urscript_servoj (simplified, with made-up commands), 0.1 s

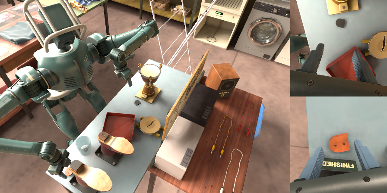R joints 105 78 -126 122 -101 61 -168, 374 -329 683, 13 8 -99, -55 83 -1, 59. L joints 121 45 -96 132 -66 101 -16, 300 185 899, 5 23 -97, 98 -20 0, 55. Torso joints 210. Base. Camera 885 -382 1697, -41 52 -75, 75 66 4
right: servoj([1.8319, 1.3570, -2.2061, 2.1216, -1.7676, 1.0683, -2.9377])
right: rq_move(119)
left: servoj([2.1203, 0.7870, -1.6767, 2.3116, -1.1583, 1.7579, -0.2872])
left: rq_move(127)
set_torso([0.210])
set_base([0.000, 0.000, 0.0000])

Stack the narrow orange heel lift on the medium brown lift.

right: servoj([1.8158, 1.3454, -2.2104, 2.1124, -1.7778, 1.0507, -2.9306])
